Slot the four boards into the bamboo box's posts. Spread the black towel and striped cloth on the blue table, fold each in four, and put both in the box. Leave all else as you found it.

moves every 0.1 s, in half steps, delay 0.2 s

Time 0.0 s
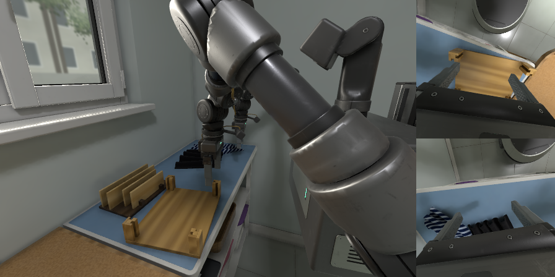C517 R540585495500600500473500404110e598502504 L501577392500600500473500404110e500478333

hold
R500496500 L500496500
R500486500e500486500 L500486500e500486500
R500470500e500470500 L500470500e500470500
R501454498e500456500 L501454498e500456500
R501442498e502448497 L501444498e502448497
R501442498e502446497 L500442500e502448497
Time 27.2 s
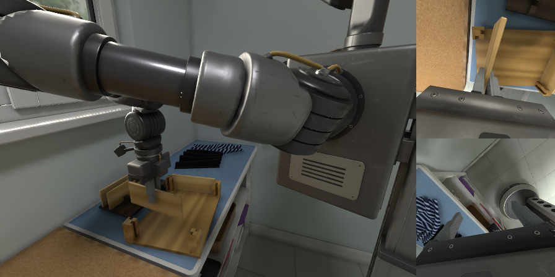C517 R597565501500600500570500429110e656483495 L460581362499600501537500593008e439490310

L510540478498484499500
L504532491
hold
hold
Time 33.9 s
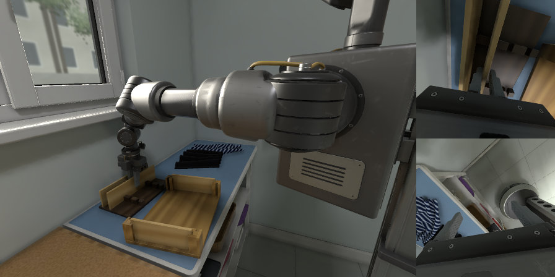C517 R597565501500600500570500429110e656483495 L419604426495600502592505460008e454513376

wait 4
L500496500
L501476498
L501450498
L504418498
L509398494
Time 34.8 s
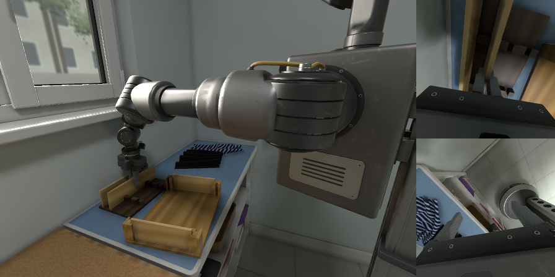C517 R597565501500600500570500429110e656483495 L419602426495600502592505460008e454510375

L527402485
L551420472499498497500
L578456457499496497500
L595480447499494497500e468468427
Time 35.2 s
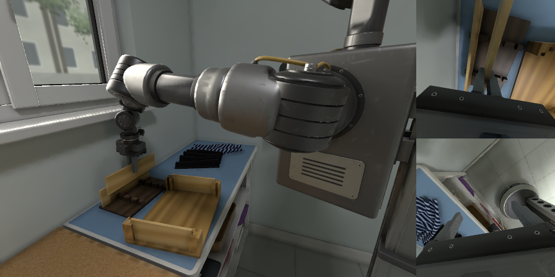C517 R597565501500600500570500429110e656483495 L424583424495600502592505461008e450496368

L606498442499494497500e475472434
L607500443499494497500e483474447
L609500441498494496500e487486459
L609500441498492496500e489490466
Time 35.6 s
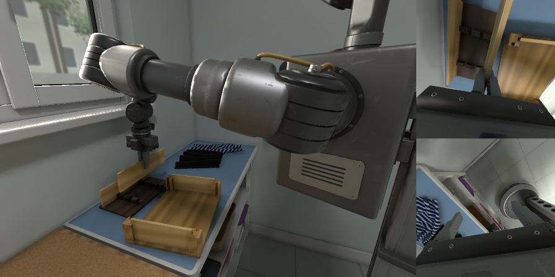C517 R597565501500600500570500429110e656483495 L440581415496600502593505464008e445490355

L607500440498492496500e498482479
L607502440498492496500e500478486
L609502441498494496500e504484498
L609502441498494496500e505492506
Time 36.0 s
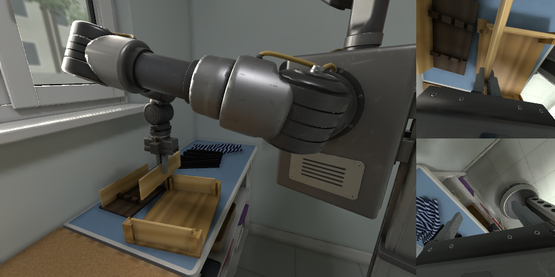C517 R597565501500600500570500429110e656483495 L460580404497600501595503468008e444487350

L609500441498494496500e509494516
L607502443498494496500e512494528
L605508443498494496500e516498540
L594516448498494496500e519504547
